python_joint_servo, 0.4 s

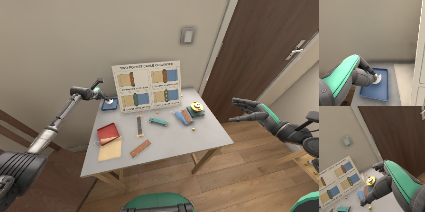R joints -33 31 39 130 -95 35 -148, 421 -342 215, 53 75 -39, 84 -54 11, 96, tips 15 -12 123, 21 106 124, 4 106 125, -13 107 122, -28 104 102. L joints 46 31 -26 65 30 -49 50, 702 310 62, 26 -36 -90, -85 -53 -3, 0, tips 14 -37 125, 17 -52 126, 6 -44 69, -10 -40 62, -21 -40 56. Torso joints 249. Base. Camera 137 -6 543, 70 -5 -71, -6 -100 1
right.servo_j([-0.574, 0.535, 0.688, 2.270, -1.654, 0.617, -2.583])
right.gripper.move(0.096)
right.move_thumb(0.015, -0.012, 0.123)
right.move_index(0.021, 0.106, 0.124)
right.move_middle(0.004, 0.106, 0.125)
right.move_ring(-0.013, 0.107, 0.122)
right.move_little(-0.028, 0.104, 0.102)
left.servo_j([0.802, 0.534, -0.447, 1.133, 0.529, -0.859, 0.880])
left.gripper.move(0.000)
left.move_thumb(0.014, -0.037, 0.125)
left.move_index(0.017, -0.052, 0.126)
left.move_middle(0.006, -0.044, 0.069)
left.move_ring(-0.010, -0.040, 0.062)
left.move_little(-0.021, -0.040, 0.056)
torso.move(0.249)
base.move(0.000, 0.000, 0.000)

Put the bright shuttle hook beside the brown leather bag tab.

right.servo_j([-0.575, 0.534, 0.690, 2.272, -1.654, 0.618, -2.583])
left.servo_j([0.787, 0.573, -0.456, 1.202, 0.543, -0.891, 0.911])
left.move_thumb(0.016, -0.044, 0.123)
left.move_index(0.017, -0.049, 0.125)
left.move_ring(-0.010, -0.041, 0.061)
left.move_little(-0.021, -0.040, 0.055)
